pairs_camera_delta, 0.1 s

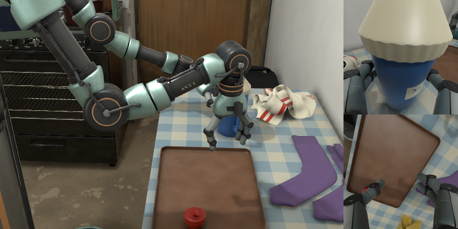R 146 72 1072, 1 87 50, 90 -23 38, 67, tips 0 -43 145, 12 42 146, -12 42 146. L 201 -30 1350, 69 59 -42, -69 36 -63, 88, tips 0 55 145, 12 -50 147, -12 -51 147. Base. Camera 741, 0 -87 -50

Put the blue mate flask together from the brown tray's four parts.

R: position x=-31 y=+36 z=-35 rotation rx=-0.2 ry=-22.7 rz=-12.3 grip=+1 thumb thumb_x=+0 thumb_y=+0 thumb_z=+0 index index_x=+0 index_y=+0 index_z=+0 middle middle_x=+0 middle_y=+0 middle_z=+0 | L: position x=+0 y=+1 z=+0 rotation rx=-0.1 ry=+0.0 rz=+0.0 grip=-15 thumb thumb_x=+0 thumb_y=-32 thumb_z=-2 index index_x=+0 index_y=+27 index_z=-3 middle middle_x=+0 middle_y=+27 middle_z=-2 | base forward=+0 left=+0 turn_left=+0.0
